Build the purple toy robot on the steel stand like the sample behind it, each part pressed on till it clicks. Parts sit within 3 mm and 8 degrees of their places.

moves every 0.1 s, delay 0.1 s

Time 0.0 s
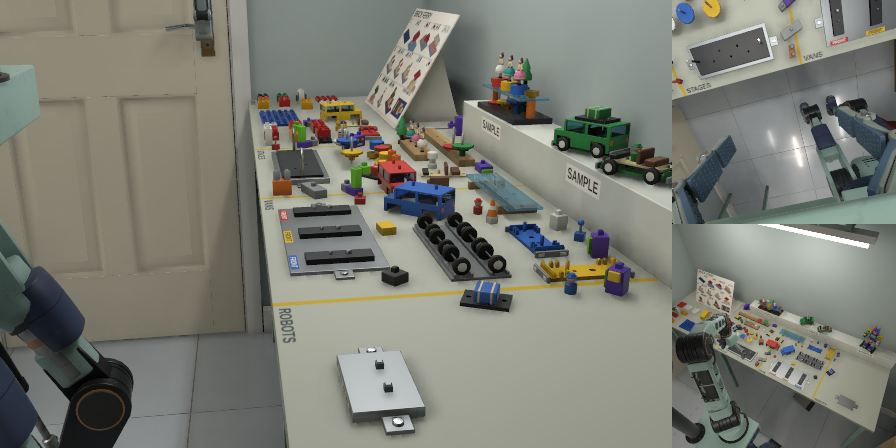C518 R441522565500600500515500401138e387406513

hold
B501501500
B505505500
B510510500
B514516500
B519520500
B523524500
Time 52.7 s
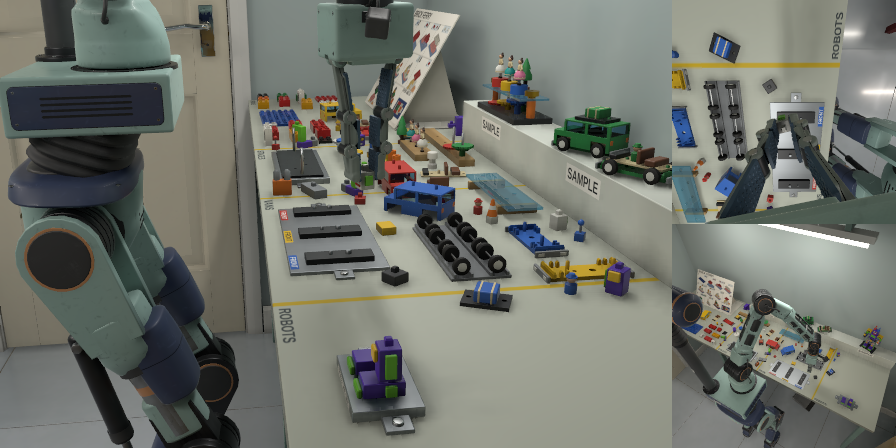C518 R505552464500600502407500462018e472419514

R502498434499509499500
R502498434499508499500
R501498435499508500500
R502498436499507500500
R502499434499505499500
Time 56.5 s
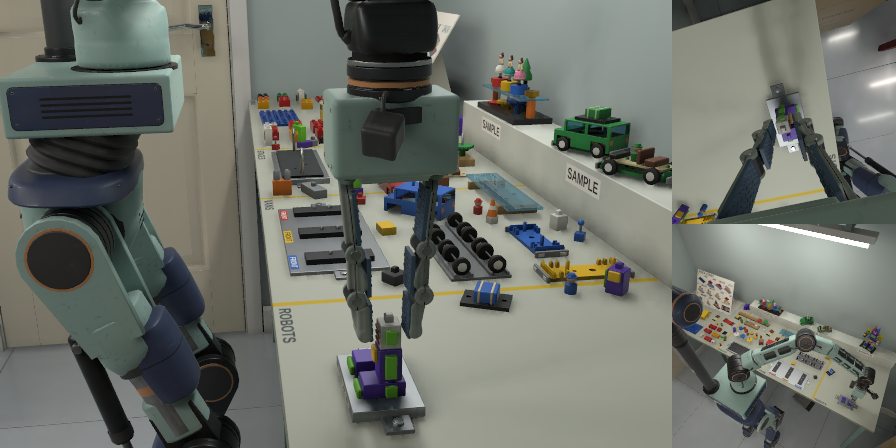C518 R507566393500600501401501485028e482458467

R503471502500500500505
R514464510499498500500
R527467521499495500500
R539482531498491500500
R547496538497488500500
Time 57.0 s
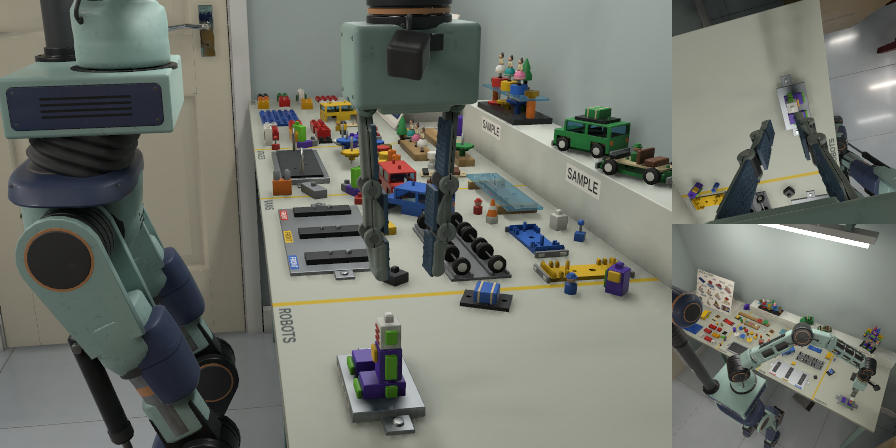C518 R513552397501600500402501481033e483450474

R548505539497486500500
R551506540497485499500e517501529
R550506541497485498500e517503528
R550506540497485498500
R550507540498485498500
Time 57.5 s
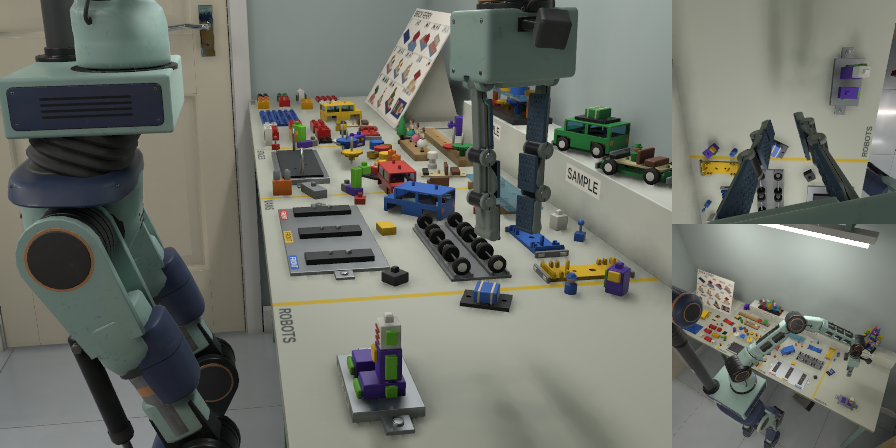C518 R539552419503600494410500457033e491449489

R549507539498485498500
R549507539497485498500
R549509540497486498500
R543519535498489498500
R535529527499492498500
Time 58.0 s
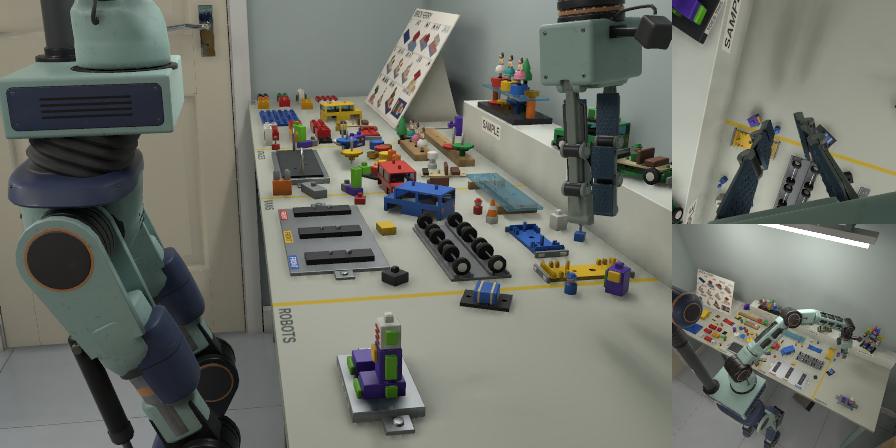C518 R566556441508599491426500433033e499455501

R521531516500495498500
R508525506
R500513500
hold
hold
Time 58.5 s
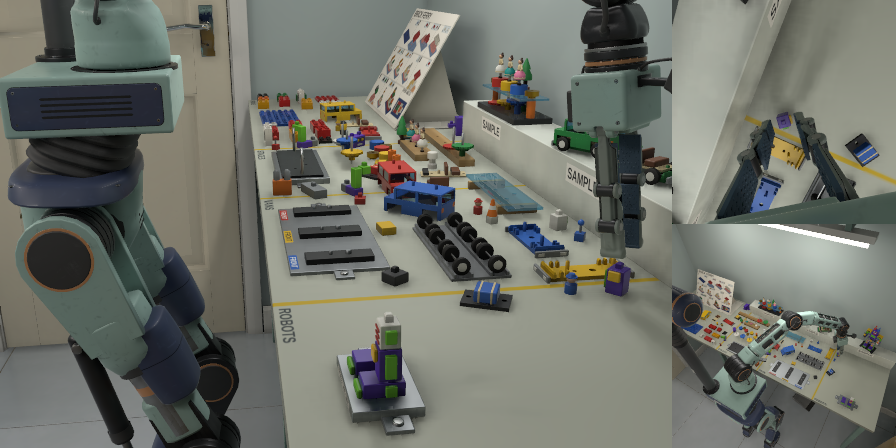C518 R576569449510599491431500427033e503465502

hold
R500508500500499500500
R500515500
R500520500500499500500
R500520500
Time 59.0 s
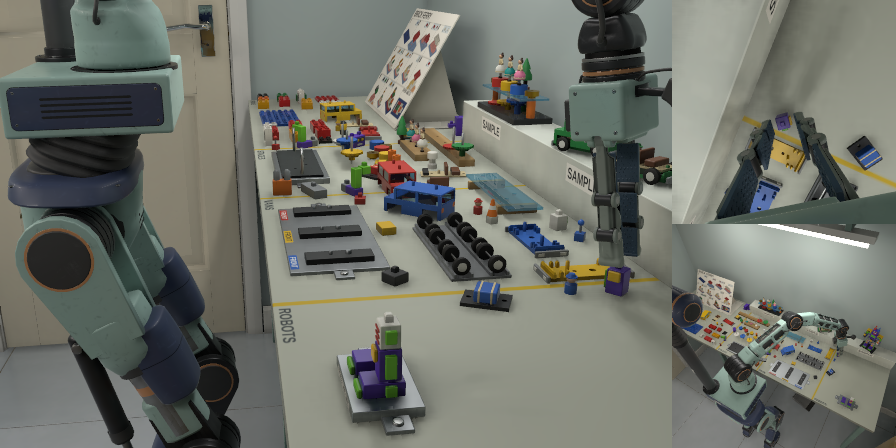C518 R576573449511599491432501427033e503466502

R500517500
R501511500
R500505500
hold
hold
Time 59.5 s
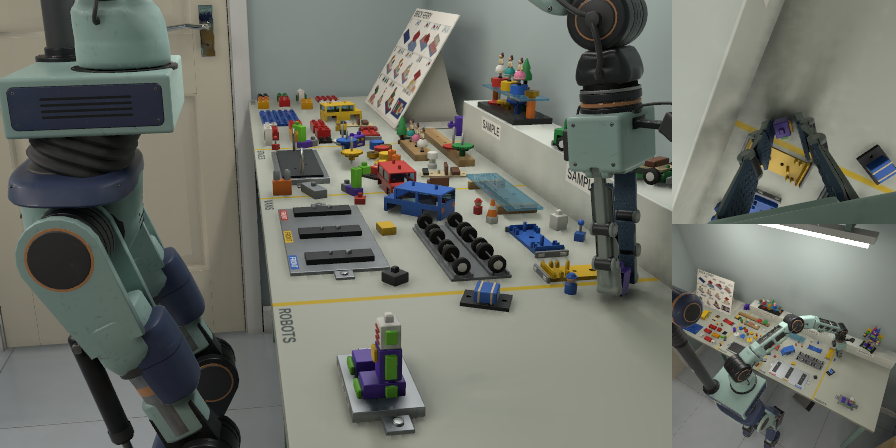C518 R576580449511599491432501426033e504471500

R501499500500500500479
hold
R500500500
hold
hold
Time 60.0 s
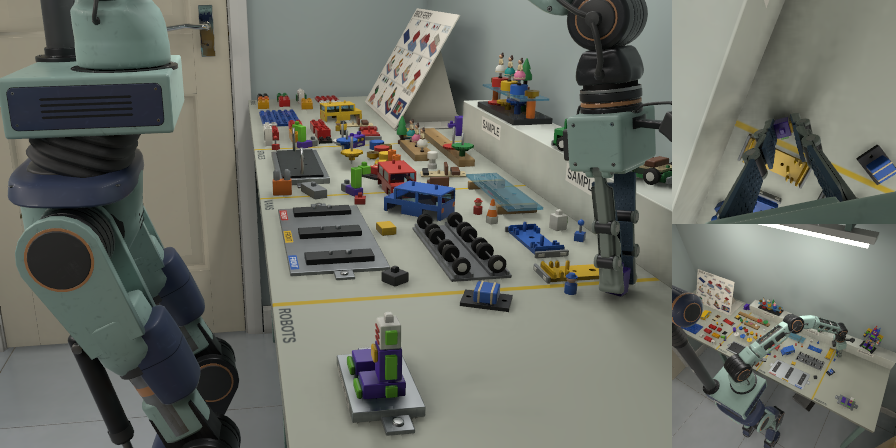C518 R576580449511599491432501426023e504471500

hold
hold
hold
R500486500
R498469500
R492455496500501500500e493471507
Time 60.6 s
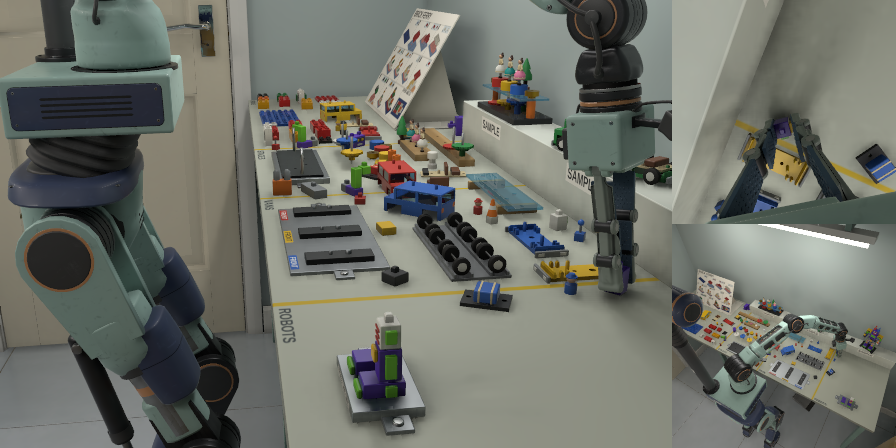C518 R576578449511599491432501426022e504469501

R483454489500503500500
R468467479500508500500
R454482469500512501500
R448494466501514501500
R448498466500515501500
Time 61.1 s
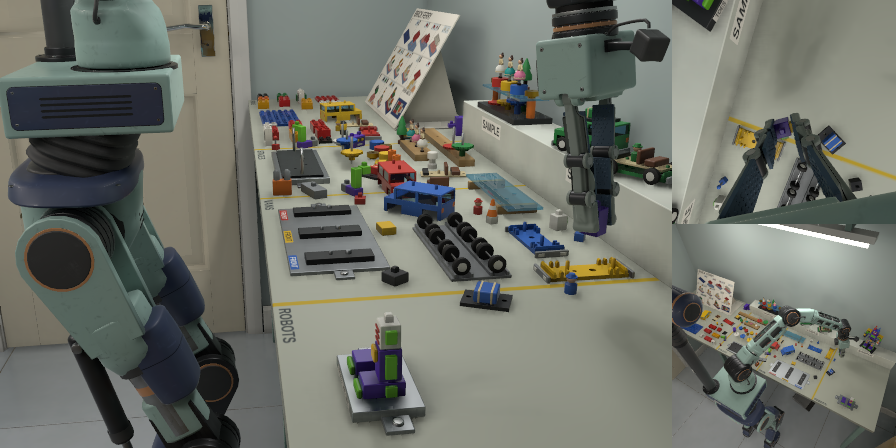C518 R562559440510599489425501434022e497452502

R447500467500516501500
R446500466500516500500
R446500465500516500500
R447500466500516501500
R447501467500516501500e492498486
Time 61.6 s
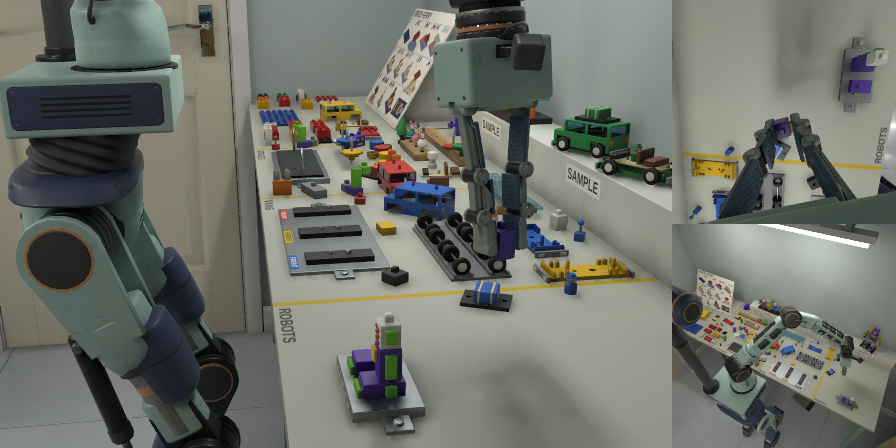C518 R533559421507599488409501459022e490443494

R447504466500516501500e492500484
R454514471500512501500
R463525476499508501500
R478528486499505500500
R492523496
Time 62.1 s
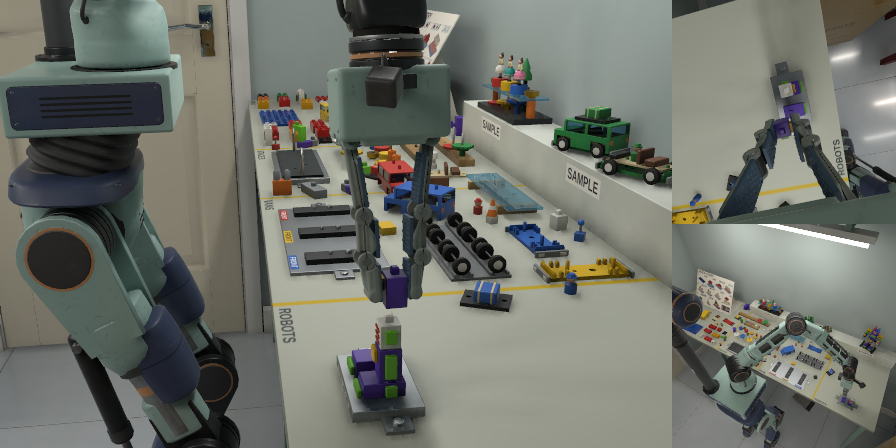C518 R508565404503599486401500483022e485445483

R499513500
hold
hold
hold
hold
hold
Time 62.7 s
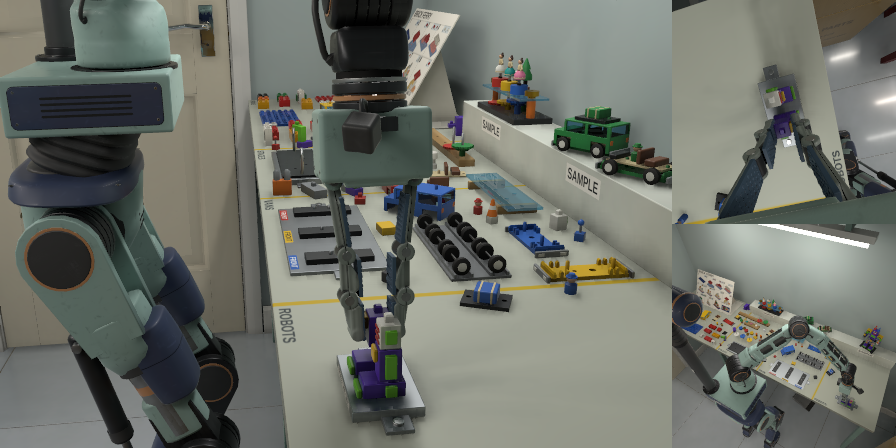C518 R505571403503599486401500485022e486448480

R501501500500501500500
R501502499
R501504499
R500505500
hold
hold
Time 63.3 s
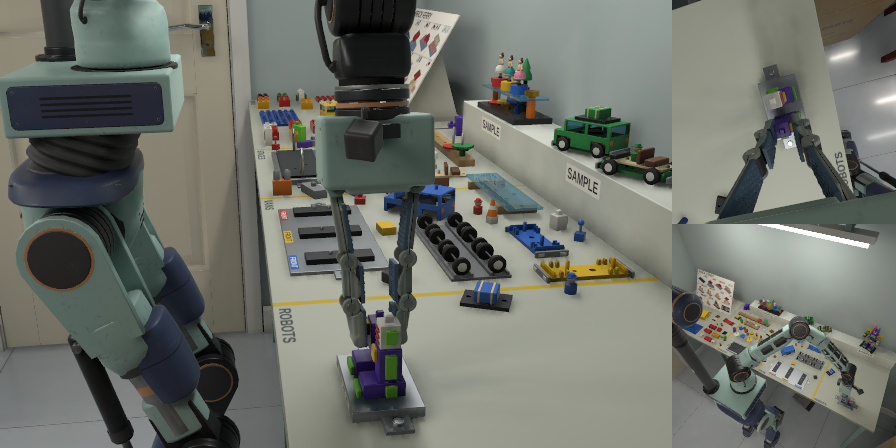C518 R506573403502599486401500486022e486449480

R500501500
hold
hold
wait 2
R500503500
R500505500
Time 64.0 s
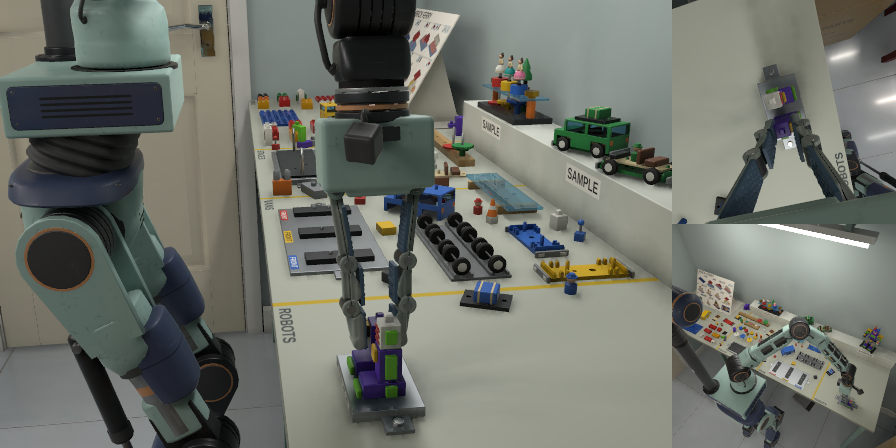C518 R506573403503599486401500486022e486449479

R500506500
R500507501
R500509501
hold
hold
R500504501
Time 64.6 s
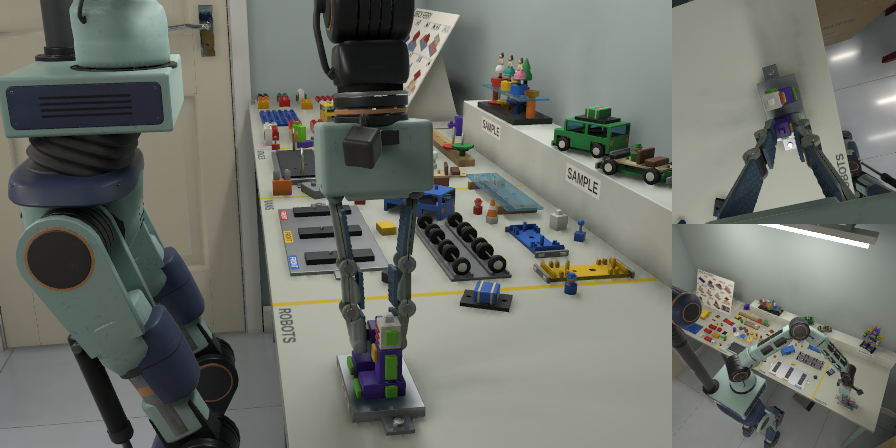C518 R506574403503599486401501486022e486450479

R500501501500500501510
R500500501
hold
R500499499
R500497499
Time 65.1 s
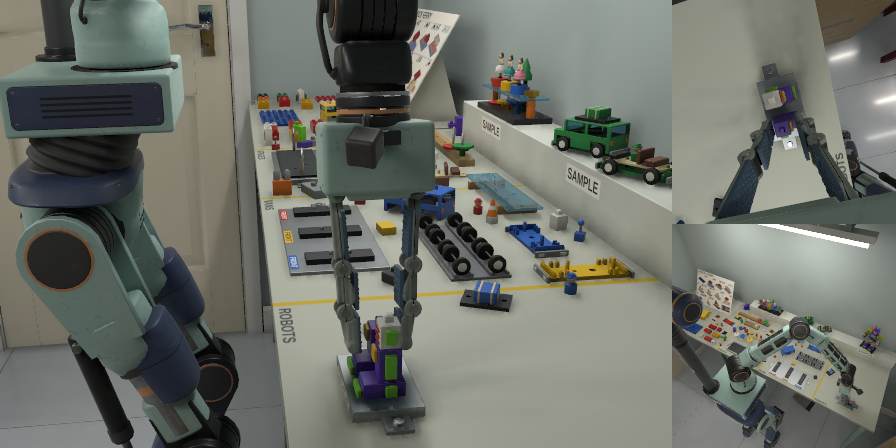C518 R506574403502599486401500486033e487450479

R500485500
R501471502500501500496
R506460509501502500500
R513459519501503500500
R524471533501508500500
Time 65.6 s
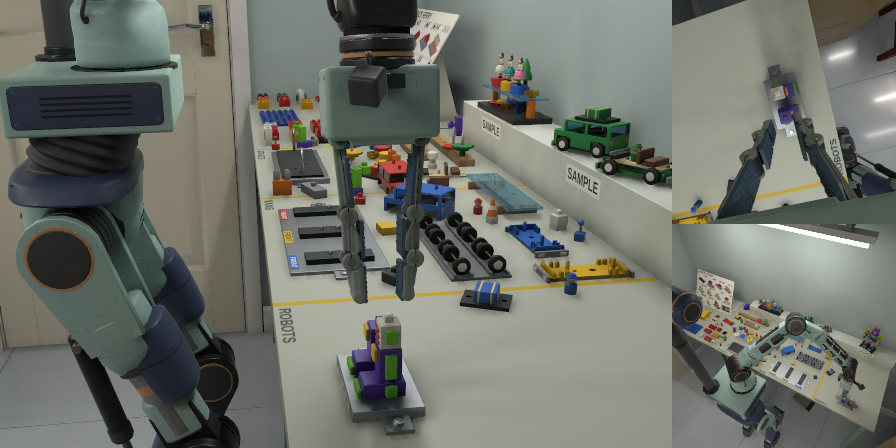C518 R508560406502599486401500488029e485444484

R531487545501513500500
R536497551502517500500e519503542
R536501552503520500500e519508541
R536503552503521500500e516509537
R535502552503522500500
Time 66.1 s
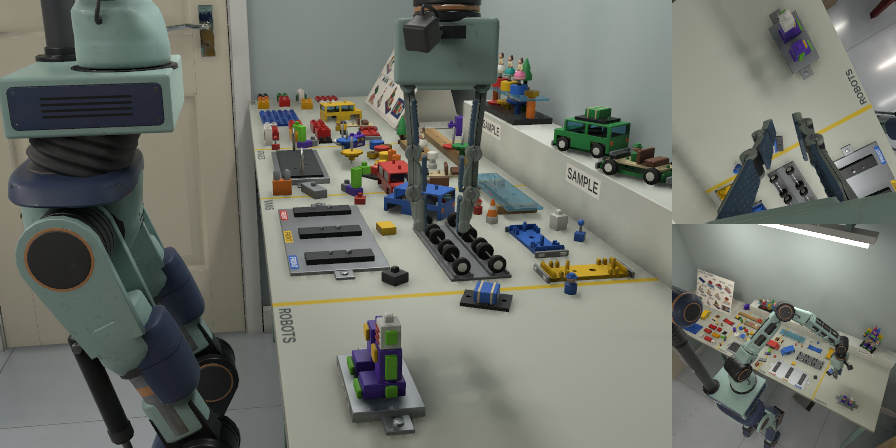C518 R525555431499599489402501517029e491440504

R534502551503522500500
R535502550502521499500
R535502550502521499500
R535501551503521498500
R535502551503522498500
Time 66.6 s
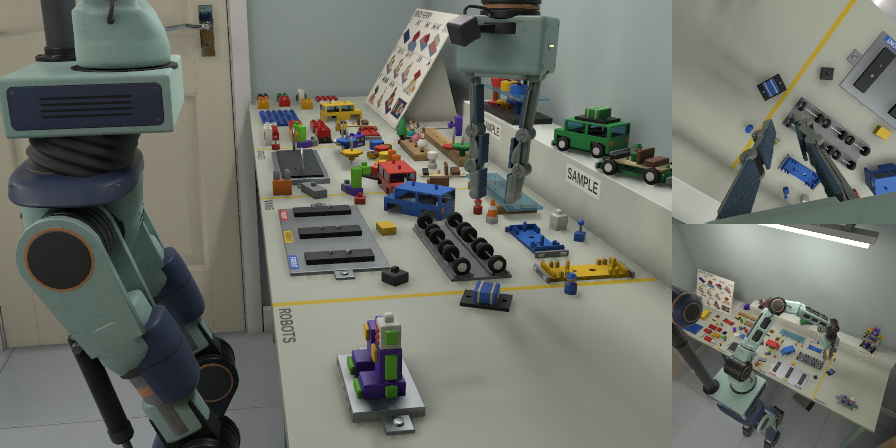C518 R544556460496600494417500555029e497446523

R536502552502522498500
R535502550502521498500
R535502550502521498500
R534503550502520498500e504517523
R535506551502519498500
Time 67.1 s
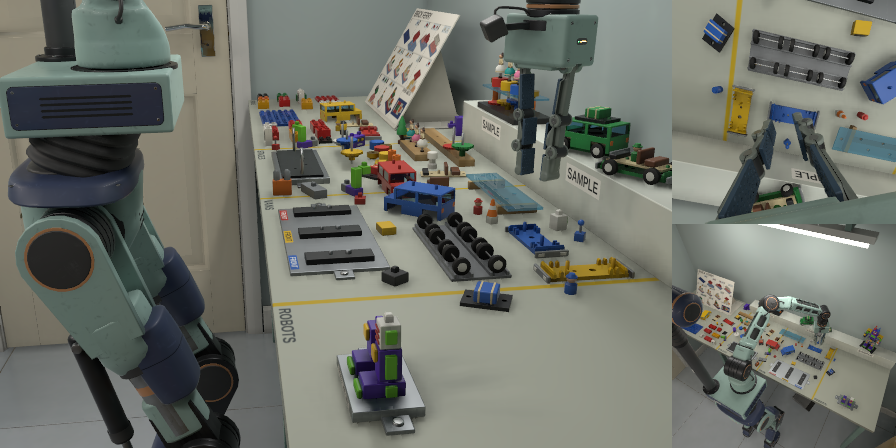C518 R563557488498600499445499584029e500453537

R531516545501514498500
R525526535500509498500
R515528520
R505524507501502499500
R500513500501501499500
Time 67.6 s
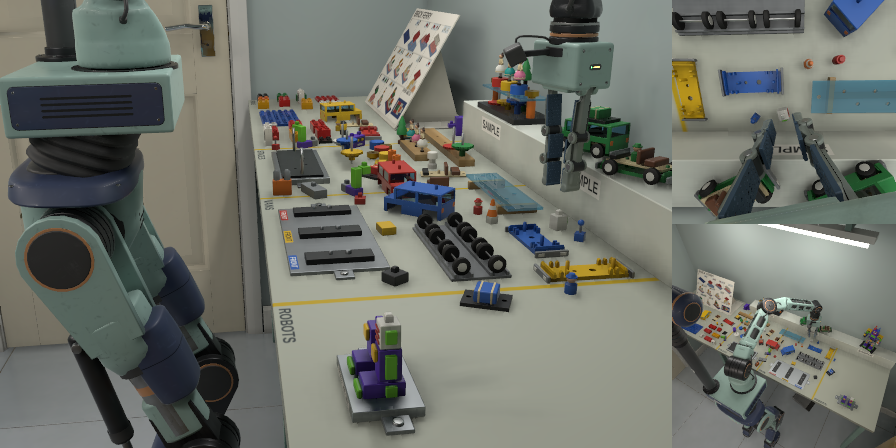C518 R575568507499600500462500592029e503465545

hold
hold
hold
R498505498502500494500
R496510497504500490500
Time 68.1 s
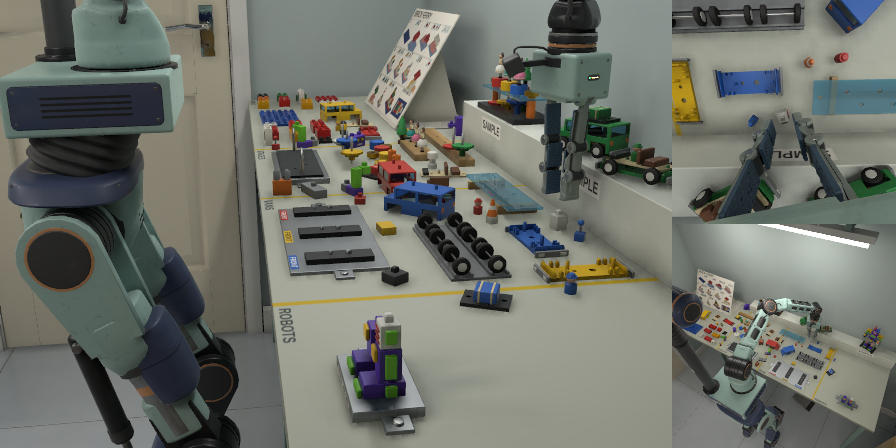C518 R575570507501600501462499593029e503466544

R495518497504500490500
R498524499503500493500
R500522500e503508498
R500515499e503510501
R500507500
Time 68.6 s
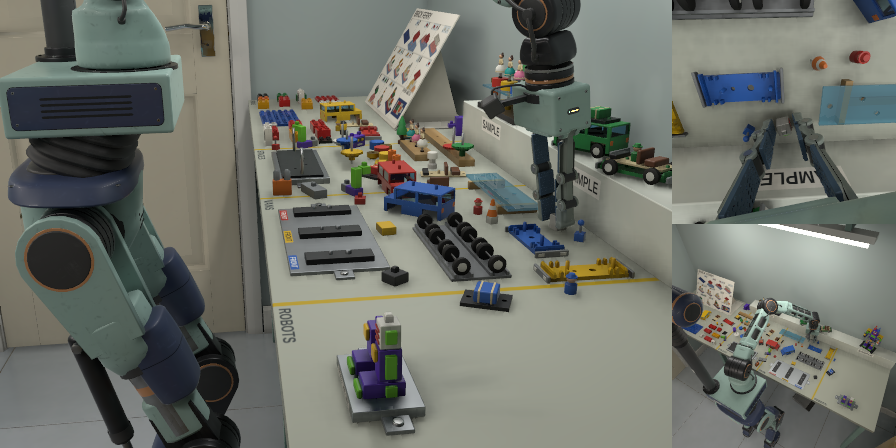C518 R574580506514599507463499593029e503463543

R500502500
hold
R500500500500500500480
hold
hold
hold
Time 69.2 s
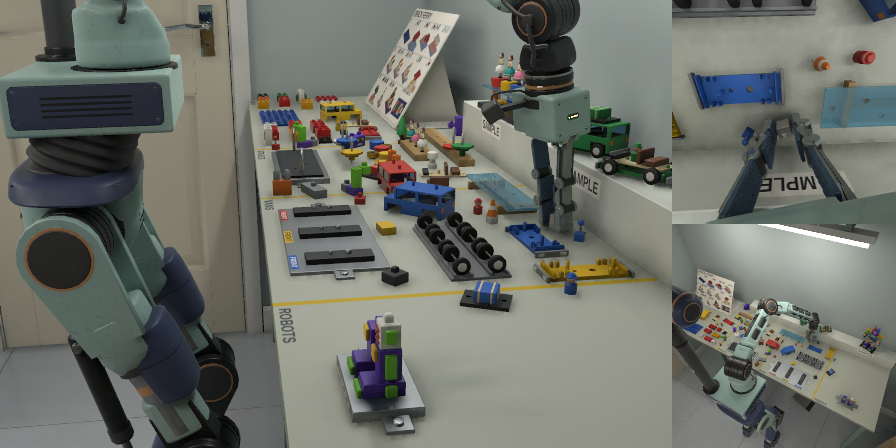C518 R574581506514599507463499593019e503465543

hold
hold
hold
hold
R500485500
R499469499
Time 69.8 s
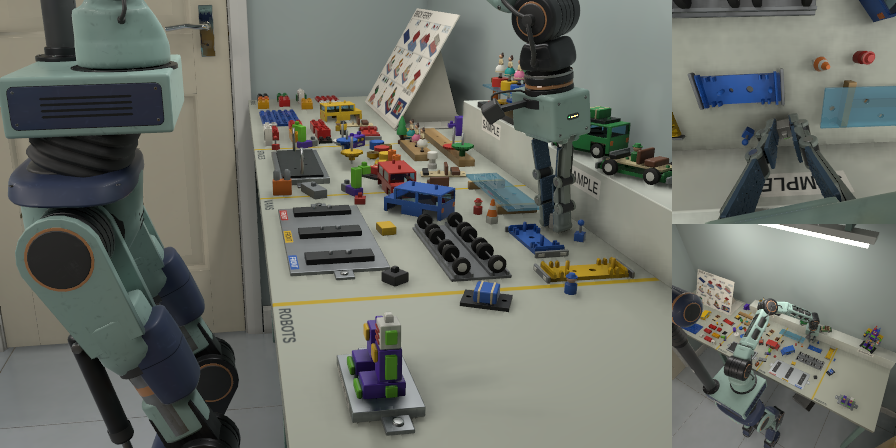C518 R574581506514599507463499593018e503465543

R495455493500498500500
R490452484500496500500
R480464469500493501500
R471479455500489501500
R467491449500484501500e497485469
